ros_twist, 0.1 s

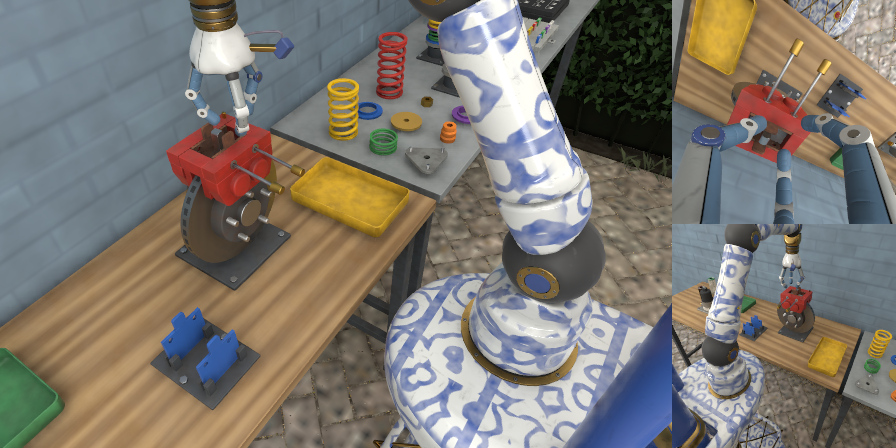R 561 6 352, 1 -1 -100, -1 100 -1, 46, tips 0 -31 146, 27 15 146, -26 15 146. Base. Camera 41 469 780, 41 -58 -70, -83 -56 -2

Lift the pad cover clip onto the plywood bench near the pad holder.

twist: {linear: {x: 0.000, y: 0.000, z: 0.000}, angular: {x: 0.00, y: 0.00, z: 0.00}}
gripper: {position: 0.046}
thumb: {thumb_x: 0.000, thumb_y: 0.000, thumb_z: 0.000}
index: {index_x: 0.000, index_y: 0.000, index_z: 0.000}
middle: {middle_x: 0.000, middle_y: 0.000, middle_z: 0.000}
cmd_vel: {linear: {x: 0.133, y: 0.000}, angular: {z: 0.00}}
